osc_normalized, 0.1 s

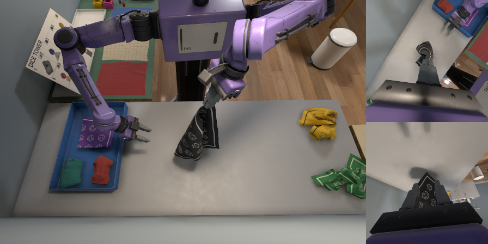R 461 -270 938, 10 65 -75, -99 15 0, 40. L 506 -30 1269, 13 -31 -94, -94 -35 -1, 2. Base. Camera 786 -124 1757, -42 2 -91, 8 100 -1

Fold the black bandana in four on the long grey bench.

[-0.011, 0.010, -0.005, 0.017, -0.005, -0.008, 0.16, 0.001, 0.008, 0.003, 0.011, 0.010, 0.120, 1.00, 0.000, 0.000, 0.000]
